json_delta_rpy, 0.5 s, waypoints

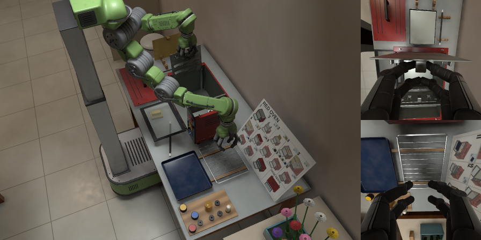R 408 -632 176, 0 -10 -99, 100 0 0, 30, tips 18 -23 147, 18 23 147, -18 23 146, -18 -23 147. L 414 -150 371, 6 16 -99, 100 0 6, 13, tips 18 14 146, 18 -15 146, -18 -5 142, -18 5 142. Base. Camera -78 -1389 1442, 21 60 -77, 93 -38 -5

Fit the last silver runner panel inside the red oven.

{"right": {"position": {"x": -0.3, "y": 0.4, "z": 0.3}, "thumb": {"thumb_x": 0.0, "thumb_y": -0.3, "thumb_z": -0.8}, "index": {"index_x": 0.0, "index_y": 0.2, "index_z": 0.1}, "middle": {"middle_x": 0.0, "middle_y": -0.8, "middle_z": 0.1}, "ring": {"ring_x": 0.0, "ring_y": -0.2, "ring_z": 0.1}}, "left": {"position": {"x": 9.0, "y": 3.3, "z": -109.1}, "rotation": {"roll": -2.8, "pitch": 3.9, "yaw": 0.1}, "grip": 0.00, "thumb": {"thumb_x": 0.2, "thumb_y": -29.7, "thumb_z": -17.5}, "index": {"index_x": -1.0, "index_y": 44.0, "index_z": -30.0}, "middle": {"middle_x": 0.0, "middle_y": 30.8, "middle_z": -21.7}, "ring": {"ring_x": 0.0, "ring_y": -29.9, "ring_z": -21.2}}, "base": {"forward": 0.1, "left": -0.1, "turn_left": 0.0}}
